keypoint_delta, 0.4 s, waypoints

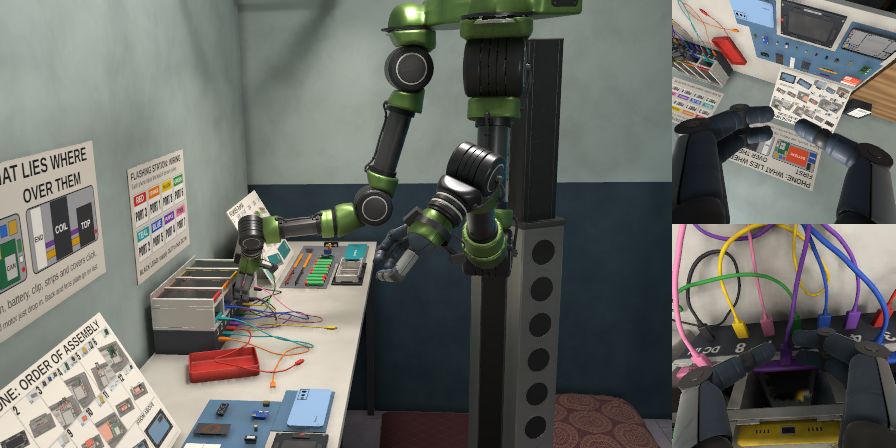R -289 656 1894, -23 97 3, -11 0 -99, 18, tips 0 -17 130, 12 16 131, -12 19 131. L 63 339 1093, -68 68 28, -13 26 -96, 20, tips 0 19 129, 12 -18 130, -12 -18 131. Base. Camera 735, -1 23 97, 100 3 0

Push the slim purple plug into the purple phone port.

R501500500498500489500499511t500505500i500495500m500493500 L500500499500500505499502497t500500501i500499500m500499500 B500500500
